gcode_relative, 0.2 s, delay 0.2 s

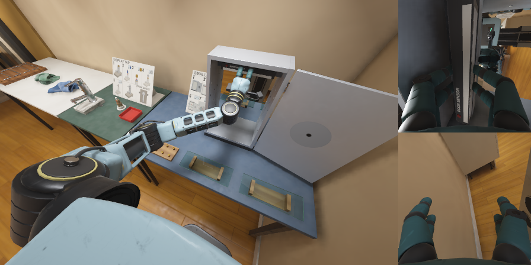R -75 -239 616, -89 -22 -40, -1 89 -46, 112, tips 19 -66 131, 19 66 131, -19 66 131, -19 -66 131. L 703 144 1229, 94 7 33, 33 4 -94, 24, tips 19 19 129, 19 -21 130, -19 -21 130, -19 19 130. Base. Camera 121 39 1479, 56 33 -76, 50 -87 0

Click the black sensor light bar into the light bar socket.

T2 G91 G1 X-0.4 Y-0.1 Z0.2 A0.0 B0.0 C0.0 S18.2
T2 M100 (thumb) 0.0 28.3 15.7
T2 M100 (index) 0.0 -42.9 28.6
T2 M100 (middle) 0.0 -42.3 29.1
T2 M100 (ring) 0.0 40.3 28.9
